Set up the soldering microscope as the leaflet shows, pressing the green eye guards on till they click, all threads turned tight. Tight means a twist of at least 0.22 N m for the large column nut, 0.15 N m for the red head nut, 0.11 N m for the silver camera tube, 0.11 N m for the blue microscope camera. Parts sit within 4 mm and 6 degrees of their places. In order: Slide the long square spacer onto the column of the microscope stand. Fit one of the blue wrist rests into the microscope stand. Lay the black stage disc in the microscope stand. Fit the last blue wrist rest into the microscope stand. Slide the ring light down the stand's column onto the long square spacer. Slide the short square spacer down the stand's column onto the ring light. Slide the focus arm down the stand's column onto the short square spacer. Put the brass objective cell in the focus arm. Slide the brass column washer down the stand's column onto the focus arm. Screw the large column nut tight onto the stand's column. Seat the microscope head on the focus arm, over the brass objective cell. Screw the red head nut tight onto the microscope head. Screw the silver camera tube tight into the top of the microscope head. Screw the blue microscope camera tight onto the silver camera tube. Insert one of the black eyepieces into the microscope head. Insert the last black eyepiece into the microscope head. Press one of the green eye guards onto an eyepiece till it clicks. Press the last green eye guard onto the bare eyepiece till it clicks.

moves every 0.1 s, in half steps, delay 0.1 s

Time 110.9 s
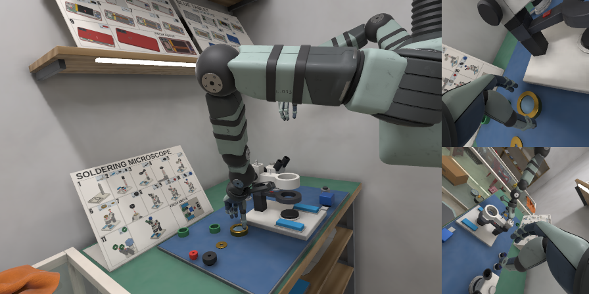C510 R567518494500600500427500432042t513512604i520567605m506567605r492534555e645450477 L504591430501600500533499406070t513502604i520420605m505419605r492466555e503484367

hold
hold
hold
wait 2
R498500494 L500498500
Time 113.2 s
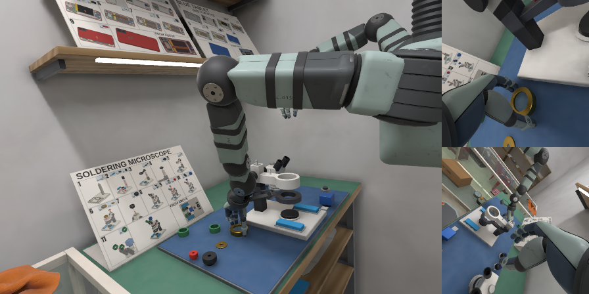C510 R567518494500600500428500431042t513512604i520567605m506567605r492534555e645450477 L504597430500600499533499406066t513500604i520421605m505421605r492466555e502489369

Lt500494500i500504500m500505500
Lt500494500i500504500m500505500
Lt500494500i500504500m500505500
Lt500495500i500505500m500505500
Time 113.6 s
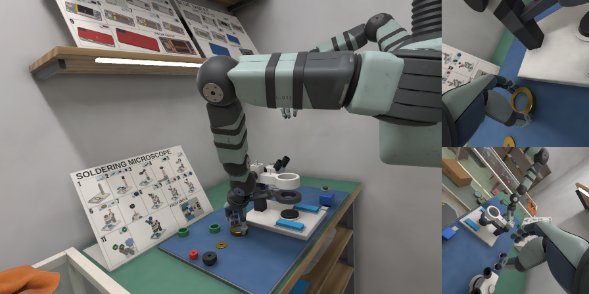C510 R567518494500600500428500431042t513512604i520567605m506567605r492534555e645450477 L504597430500600499533499406053t513493604i520427605m505427606r492466555e502489369

Lt500500501i500505500m500500499
Lt500498500i499500500m500501500
Lt500493500i499501500m500502500
Lt501487499i499503500m500505500r500500498
Lt501487499i500505500m500506499
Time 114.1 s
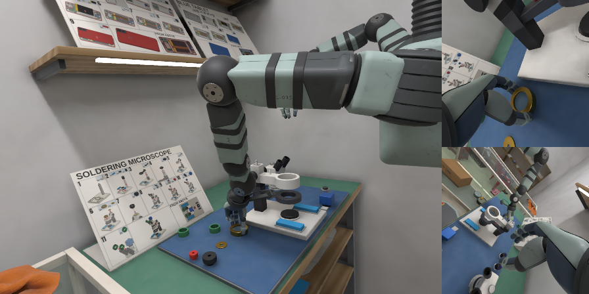C510 R567518494500600500428500431042t513512604i520567605m506567605r492534555e645450477 L504597430500600499533499406051t513491605i520428605m505428605r492466555e502489369

L502498499r500500498
L502486499i500507500m500507499r500500498
L501470498r500500498
L508448498502504499500t500488499r500500498
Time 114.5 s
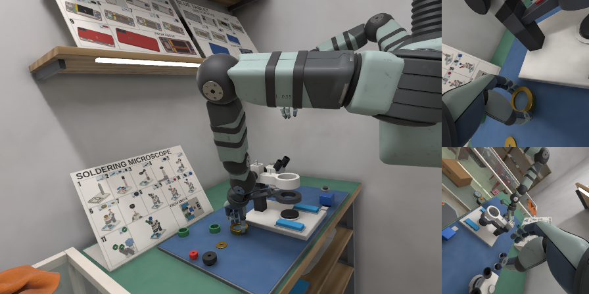C510 R567518494500600500428500431042t513512604i520567605m506567605r492534555e645450477 L504594430500600499533499406050t513491605i520429606m505428605r492466552e503486369

L516428498500510500500
L527412501500516500500i499506500r500500498
L540406502500520500500
L550406502500524500500
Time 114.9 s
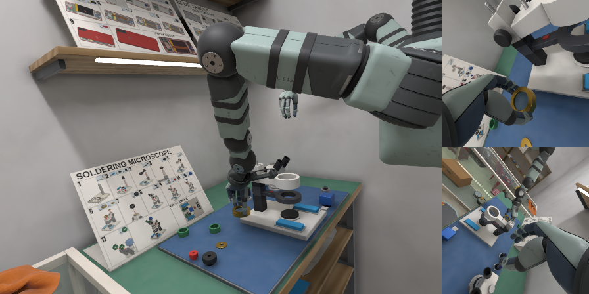C510 R567518494500600500428500431042t513512604i520567605m506567605r492534555e645450477 L510577431500600500523500403050t513491605i520429606m505428605r492466550e506472364

L559410503500524500500r500499498e526438479
L568416507500524500500
L574426508500524500500
L582438514500524500500
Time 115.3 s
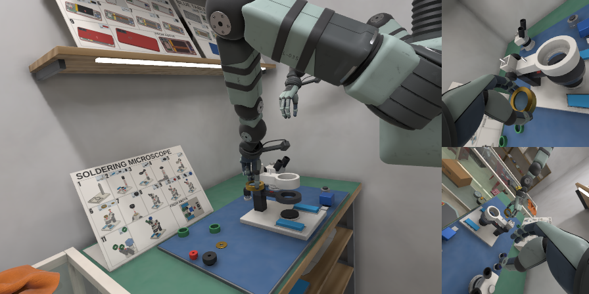C510 R567518494500600500428500431042t513512604i520567605m506567605r492534555e645450477 L524558433500600500504500400050t513491605i520429606m505428605r492465548e512458361

L590454520500524500500r500499499
L593476525500524500500
L586496527500522500500
L559514520500516500500
